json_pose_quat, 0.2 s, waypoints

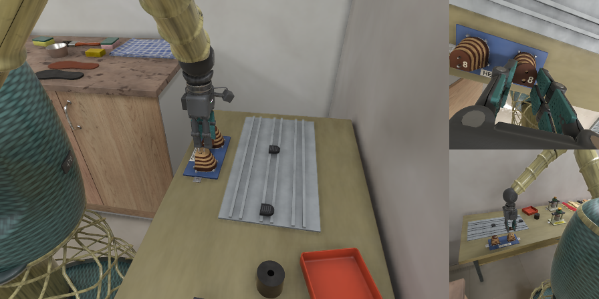R 526 118 107, 0 0 -100, -29 -96 0, 34. Base. Camera 535 -573 591, 5 79 -61, 99 -10 -4
{"arm": {"position": [0.526, 0.118, 0.107], "rotation": [0.001, 0.989, -0.147, 0.003], "gripper": 0.034}, "base": [0.000, 0.000, 0.000]}

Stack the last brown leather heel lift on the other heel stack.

{"arm": {"position": [0.524, 0.119, 0.106], "rotation": [0.001, 0.989, -0.148, 0.004], "gripper": 0.029}}
